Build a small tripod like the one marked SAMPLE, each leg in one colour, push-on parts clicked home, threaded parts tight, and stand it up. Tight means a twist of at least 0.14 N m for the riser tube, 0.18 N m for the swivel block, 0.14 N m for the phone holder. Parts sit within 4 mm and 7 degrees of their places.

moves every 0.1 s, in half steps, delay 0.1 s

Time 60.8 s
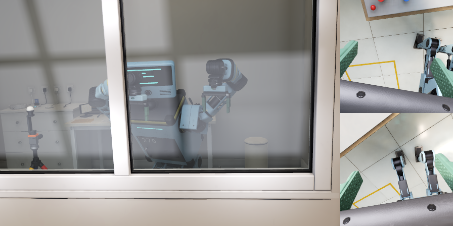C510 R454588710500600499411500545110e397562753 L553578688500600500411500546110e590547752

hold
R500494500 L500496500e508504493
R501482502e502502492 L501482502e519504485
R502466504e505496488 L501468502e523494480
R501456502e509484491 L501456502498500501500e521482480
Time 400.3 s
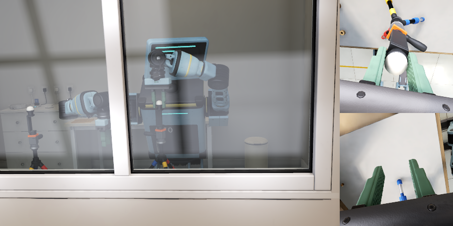C510 R420609667499600500521500598038e365573716 L487564648499600502407498536031e556535670

L500500500500610500500
L501500502500610500500e498514492
L501500502500608500500
L498500501502608499500
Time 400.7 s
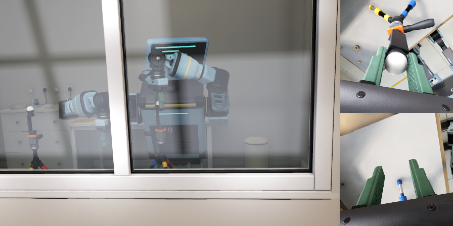C510 R420609667499600500521500598038e365573716 L487564648499600502462498592031e555539668

L498500501502610499500e495510496
L500500500500610500500e501494502
L500500500500610500500
L502500499502608499500e498498501
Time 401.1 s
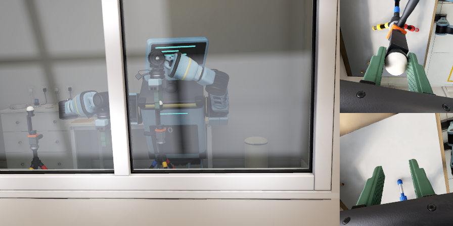C510 R420609667499600500521500598038e365573716 L487564648499600502541499591031e554541667

L500500500502608499500e502494504
L500500500500610500500
L500500500500610500500e502502499
L500500500500610500500e504496503
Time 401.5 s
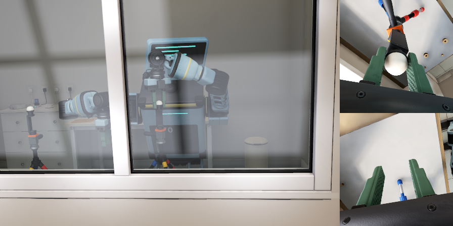C510 R420609667499600500521500598038e365573716 L487564648499600502594500534031e554542667

L500500500500610500500
L500500500502610499500e501498502
L500500500500608500500e501494502
L500500500500602500500
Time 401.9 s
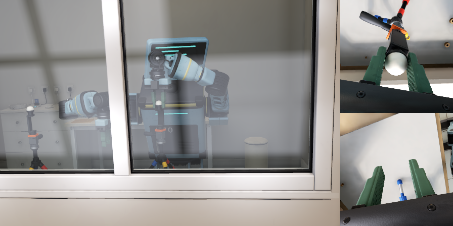C510 R420609667499600500521500598038e365573716 L487564648499600502589502455031e554541667

L500498500500564500500
L499498498500524500500
L500500500
hold
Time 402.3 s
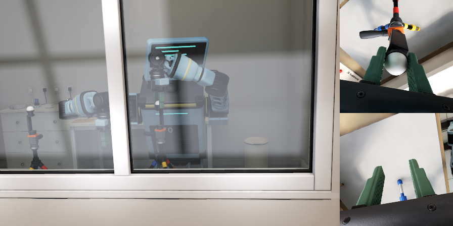C510 R420609667499600500521500598038e365573716 L487564648499600502558502418031e553543666

L501500502500500500513
hold
hold
hold
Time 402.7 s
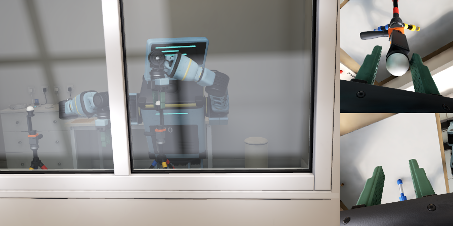C510 R420609667499600500521500598038e365573716 L487564648499600502558502418044e554543666

L499500498500498500500
L499500498500486500500e502494504
L501502497500468500500e508480510
L501500497500438500500e509470516
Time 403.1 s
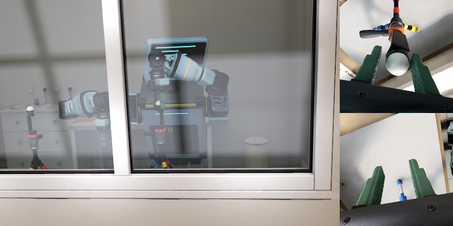C510 R420609667499600500521500598038e365573716 L487565648499600502563502423044e554542667

L502500499500408500500
L500500500500394500500e507480512
L500500500500392500500
L500500500498392501500e505478513
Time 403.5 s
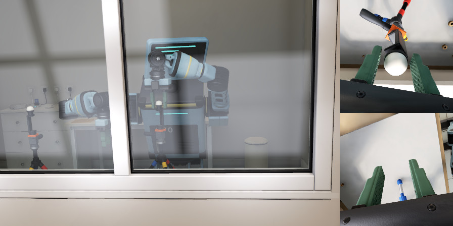C510 R420609667499600500521500598038e365573716 L487565648499600502598501479044e555537669

L500500500498392501500
L500500500500394500500
L500500500500396500500
L500500500500396500500
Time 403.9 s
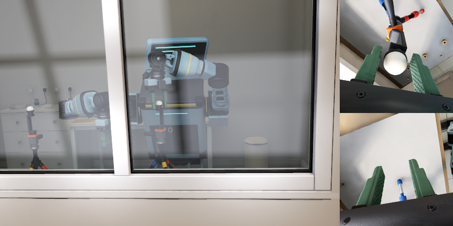C510 R420609667499600500521500598038e365573716 L487565648499600502584500555044e556533672

L502500499500392500500e501480515
L502500499500390500500
L501500502500392500500e501476518
L500500500500392500500
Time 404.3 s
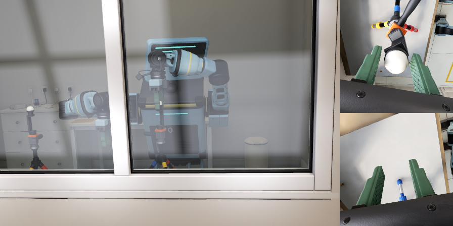C510 R420609667499600500521500598038e365573716 L487565648499600502519498598044e556530674

L502500499499392498500e497476520
L502500499499394498500
L500500500498396501500
L500500500498396501500e500496504
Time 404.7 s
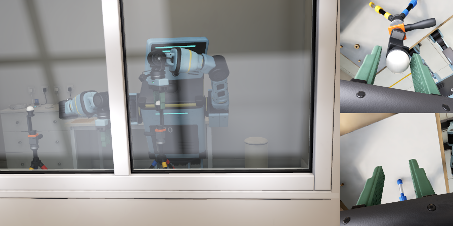C510 R420609667499600500521500598038e365573716 L487564648499600502444498583044e556525678

L500500500500396500500
L500500500500398500500e499502498
L500500500500398500500
L500500500498396501500e500498500
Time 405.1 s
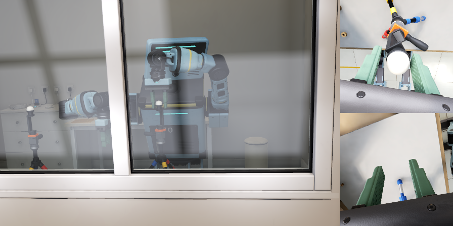C510 R420609667499600500521500598038e365573716 L487564648499600502402498521044e556524679

L500500500497396499500
L500500500500396500500e499502498
L500500500500396500500e500504496
L500500500500398500500e501502497
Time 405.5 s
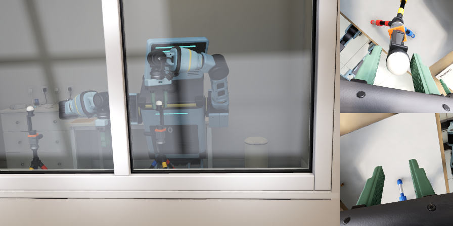C510 R420609667499600500521500598038e365573716 L487565648499600502415500447044e555524679

L500500500498398501500e502500499
L500500500498410501500e501502497
L500500500500444500500
L500500500500476500500e499506494
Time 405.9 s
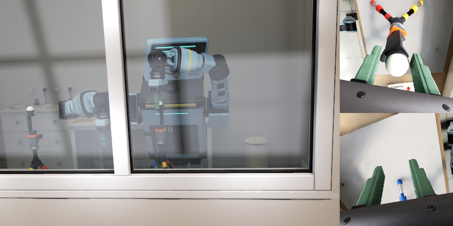C510 R420609667499600500521500598038e365573716 L487564648499600502467501406044e556524679

hold
L500500500500498500500
hold
hold
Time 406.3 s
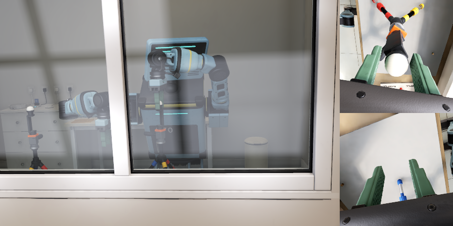C510 R420609667499600500521500598038e365573716 L487564648499600502473502404044e556525678

L497500499
L496500500500500500497e496508493
L496500500500500500496
hold
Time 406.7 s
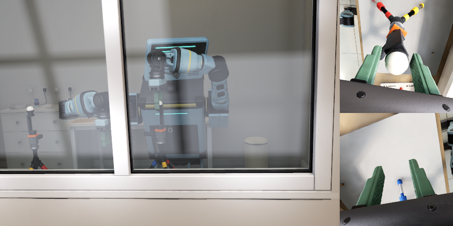C510 R420609667499600500521500598038e365573716 L487564648499600502473502404040e555526678

L500500500500500500497
hold
L500502500500500500497
hold
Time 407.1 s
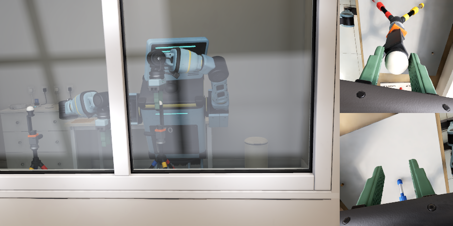C510 R420609667499600500521500598038e365573716 L487564648499600502473502404034e555526677

L500500500500500500497
hold
L500500500500500500497
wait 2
L500500500500504500500
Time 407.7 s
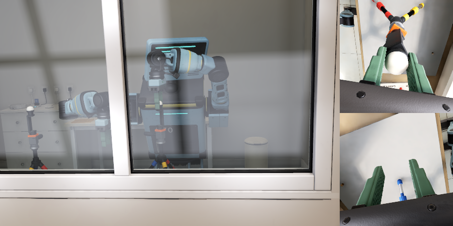C510 R420609667499600500521500598038e365573716 L487565648499600502473502404031e555526677

L500500500500516500500
L500502500500534500500
L500502500500566500500
L500500500502594499500
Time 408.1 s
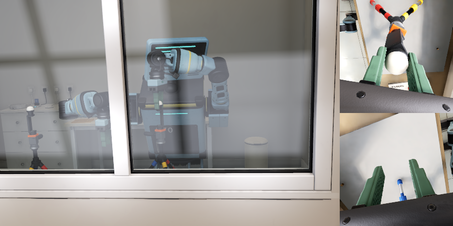C510 R420609667499600500521500598038e365573716 L487565648499600502456501410031e555527677

L500500500502606499500e499518485
L498500501500610500500
L499500503500610500500
L500500500502608499500e498520488
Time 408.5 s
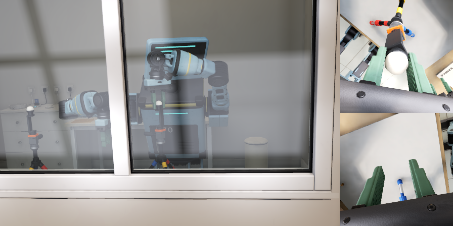C510 R420609667499600500521500598038e365573716 L487565648499600502405499468031e556531673

L500500500502610499500
L498500501502610499500
L498500501500610500500e496518489
L500500500500610500500
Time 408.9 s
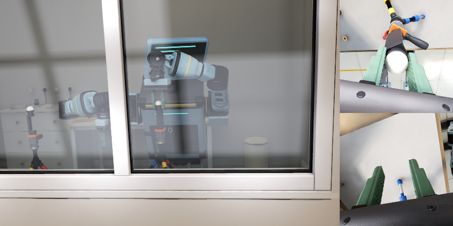C510 R420609667499600500521500598038e365573716 L487565648499600502411498546031e555536670

L500500500502608499500
L498500501502608499500e493514492
L498500501501610502500
L499500503501610502500
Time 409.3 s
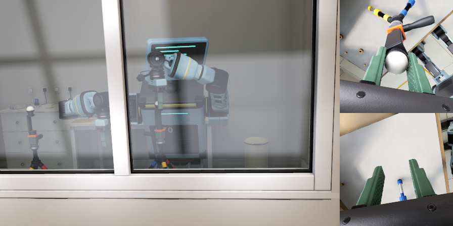C510 R420609667499600500521500598038e365573716 L487565648499600502472498596031e554540668

L500500500502610499500e495510496
L500500500502610499500e499494503
L500500500500610500500
L500500500500610500500e499504498
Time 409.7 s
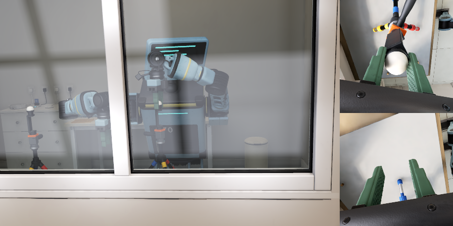C510 R420609667499600500521500598038e365573716 L487565648499600502550499587031e554541667

L500500500502610499500e499496503
L498500501502608499500
L500500500500608500500e501498502
L500500500500610500500e505494504
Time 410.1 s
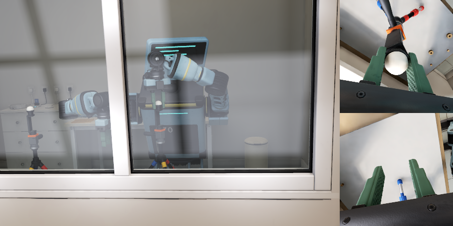C510 R420609667499600500521500598038e365573716 L487565648499600502597500524031e553542667

L500498500500610500500
L500498500500610500500e499502498
L500500500500610500500e503496501
L501498502500602500500
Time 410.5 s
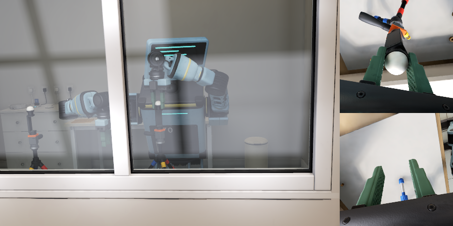C510 R420609667499600500521500598038e365573716 L487565647499600502584502446031e553542667

L501498502500564500500
L502500499500524500500
hold
hold
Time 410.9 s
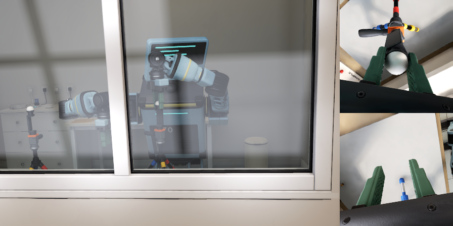C510 R420609667499600500521500598038e365573716 L487565648498600502557503418031e553543666

L500500500500500500517
hold
hold
hold
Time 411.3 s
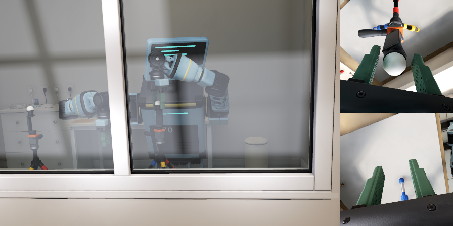C510 R420609667499600500521500598038e365573716 L487565648498600502557503418048e554543666

L500500500499492498500
L500500500499460498500e501488506
L500500500500426500500
L500498500500408500500e505484509
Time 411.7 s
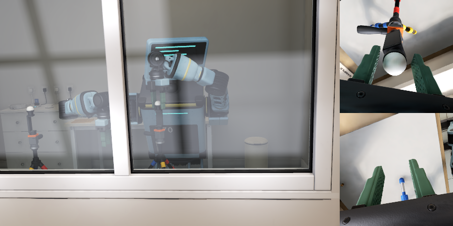C510 R420609667499600500521500598038e365573716 L487565648499600502572502431048e553542667

L500502500500410500500
L500516500500444500500
L500528500500480500500
L502522499
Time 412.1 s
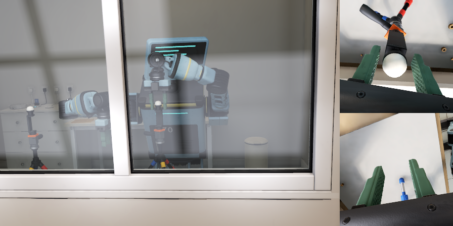C510 R420609667499600500521500598038e365572716 L487567648499600502597501475048e555540667

L500508500
hold
hold
hold
L498500501
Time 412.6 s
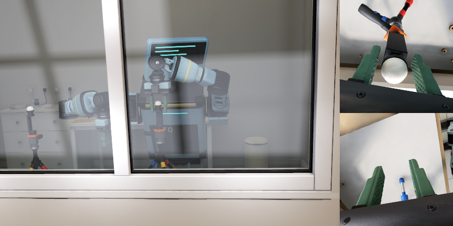C510 R420609667499600500521500598038e365572716 L487569648499600502597501475048e555542667

L496500502500500500496
hold
L498500501500500500496
hold
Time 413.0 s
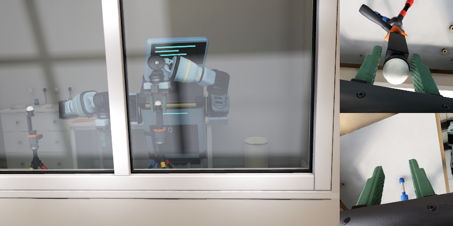C510 R420609667499600500521500598038e365572716 L486569648499600502597501475040e555541667

L500500500500500500496
hold
L500500500500500500496
hold
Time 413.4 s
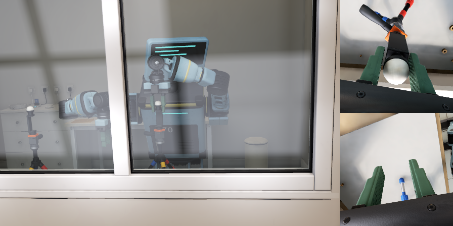C510 R420609667499600500521500598038e365572716 L486569648499600502597501475032e555541667

L500500500500500500496
hold
L500500500500498500500
L500500500500484500500e506492506
L500502500500466500496
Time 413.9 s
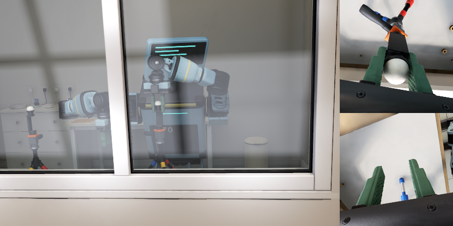C510 R420609667499600500521500598038e365572716 L486569648499600502597501475031e555541667

L500502500500434500500
L502502499500406500500e505484509
L502502499500392500500
L502502499500390500500e504480511
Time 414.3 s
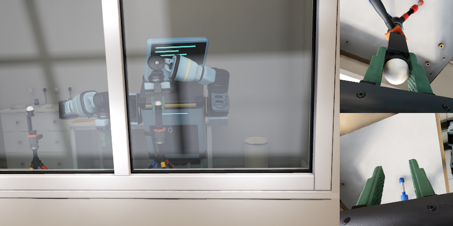C510 R420609667499600500521500598038e365573716 L486569648499600502598501521031e556539668

L500502500500390500500
L502502499499390498500e503478514
L502504499499390498500
L502504499500390500500e502476517
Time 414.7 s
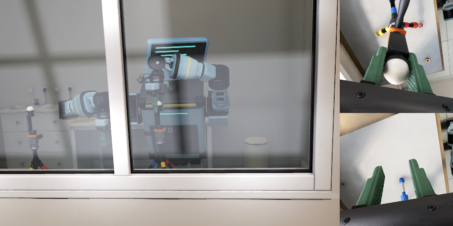C510 R420609667499600500521500598038e365573716 L486569648499600502552499585031e556534671

L502504499500390500500
L502504499499390498500
L502504499499390498500e499476519
L501504497497398499500
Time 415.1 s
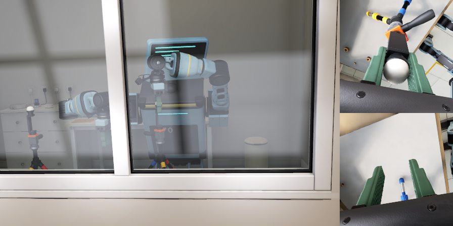C510 R420609667499600500521500598038e365573716 L486569648499600503474497597031e556530674

L502504499497436499500
hold
L502504499499496498500
hold
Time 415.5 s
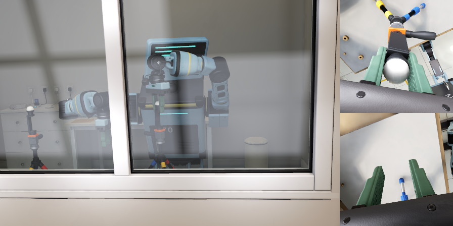C510 R420609667499600500521500598038e365573716 L486569648498600502432497573031e556527677

hold
L500504500500508500500
L500504500500512500500
L500504500499510498500
